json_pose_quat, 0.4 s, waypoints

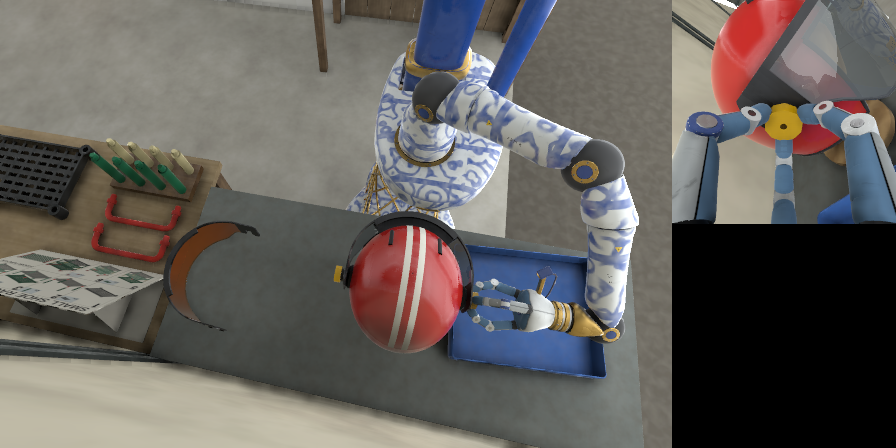R 476 143 204, 0 -100 0, -15 0 -99, 27, tips 0 -22 145, 18 12 145, -18 10 145. Base. Camera 664 -81 1012, -35 -11 -93, -20 98 -4
{"arm": {"position": [0.476, 0.143, 0.204], "rotation": [0.053, 0.053, -0.704, 0.706], "gripper": 0.027, "thumb": [0.000, -0.022, 0.145], "index": [0.018, 0.012, 0.145], "middle": [-0.018, 0.010, 0.145]}, "base": [0.000, 0.000, 0.000]}

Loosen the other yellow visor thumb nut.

{"arm": {"position": [0.475, 0.146, 0.205], "rotation": [0.359, 0.357, -0.608, 0.611], "gripper": 0.012, "thumb": [0.000, 0.005, 0.130], "index": [-0.012, -0.010, 0.121], "middle": [0.014, -0.008, 0.120]}}
